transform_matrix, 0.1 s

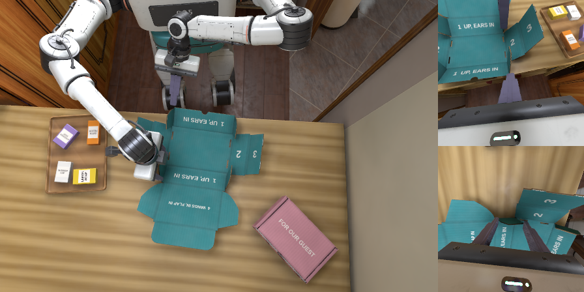R 580 -121 69, 4 4 -100, -97 25 -3, 70. L 362 -68 69, 49 -23 -84, -24 -96 12, 0. Base. Camera 736 45 983, -22 3 -98, 9 100 1
right matrix: -0.245 -0.969 0.037 0.580 -0.968 0.247 0.041 -0.121 -0.049 -0.025 -0.998 0.069; gripper: 0.070
left matrix: 0.836 -0.239 0.494 0.362 -0.139 -0.963 -0.230 -0.068 0.531 0.124 -0.839 0.069; gripper: 0.000
base: 0.000 0.000 0.000

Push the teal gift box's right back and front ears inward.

right matrix: -0.245 -0.969 0.037 0.578 -0.968 0.247 0.042 -0.121 -0.049 -0.026 -0.998 0.071
left matrix: 0.836 -0.239 0.494 0.362 -0.140 -0.963 -0.230 -0.068 0.530 0.123 -0.839 0.069
